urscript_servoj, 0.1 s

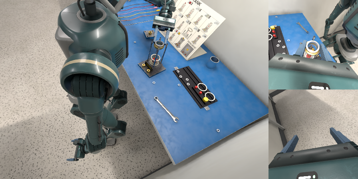R joints 1 24 -114 35 -79 43 -167, -183 -311 478, -82 -1 -57, -1 100 0, 110. L joints 81 74 -76 125 -40 60 -61, 328 129 1093, -15 -84 -52, -98 18 -1, 45. Torso joints 407. Base. Camera 165 -491 1568, 6 55 -84, 100 2 9
servoj([0.0151, 0.4141, -1.9865, 0.6161, -1.3719, 0.7513, -2.9061]) # right
rq_move(0) # right
servoj([1.4183, 1.2915, -1.3328, 2.1782, -0.7054, 1.0450, -1.0709]) # left
rq_move(150) # left
set_torso([0.407])
set_base([0.000, 0.000, 0.0000])

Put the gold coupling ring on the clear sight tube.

servoj([0.0182, 0.4196, -1.9900, 0.6281, -1.3756, 0.7493, -2.8983]) # right
servoj([1.3706, 1.2909, -1.4441, 2.1752, -0.7479, 0.9680, -1.1820]) # left
rq_move(167) # left
set_torso([0.406])
